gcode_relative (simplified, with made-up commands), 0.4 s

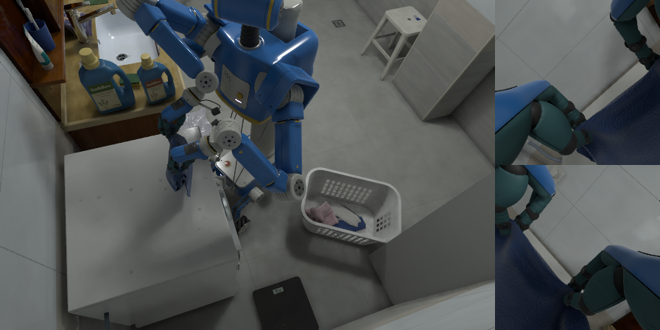R 468 43 1059, 36 -7 -93, 91 -20 36, 1, tips 16 35 124, 21 51 126, 9 51 126. L 532 173 1059, 33 -16 -93, -84 41 -37, 2, tips 16 -30 124, 21 -46 124, 6 -48 126. Base. Camera 738 655 1909, -38 -34 -86, -72 70 4

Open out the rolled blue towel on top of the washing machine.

T1 G91 G1 X-1.2 Y-0.3 Z2.8 A-0.1 B-0.5 C0.0 S0.0
T2 G91 G1 X-0.3 Y0.4 Z2.5 A-0.3 B-0.2 C0.0 S0.0
